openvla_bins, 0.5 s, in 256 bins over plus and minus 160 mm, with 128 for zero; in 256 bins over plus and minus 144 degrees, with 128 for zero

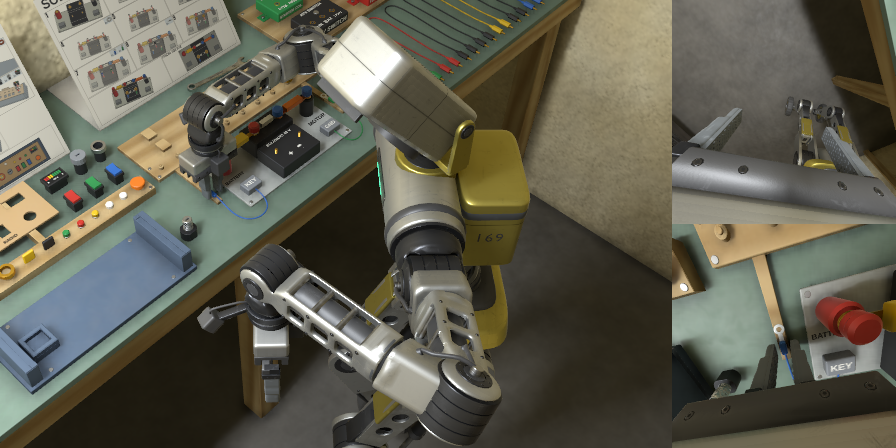R -252 -72 1869, -2 66 75, 68 -54 49, 19. L -94 198 1350, -4 64 76, -5 -77 64, 110. Base. Camera 2279, 4 -64 -76

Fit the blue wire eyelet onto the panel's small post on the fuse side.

128 130 130 128 128 128 0 128 128 128 128 128 128 255 128 128 128
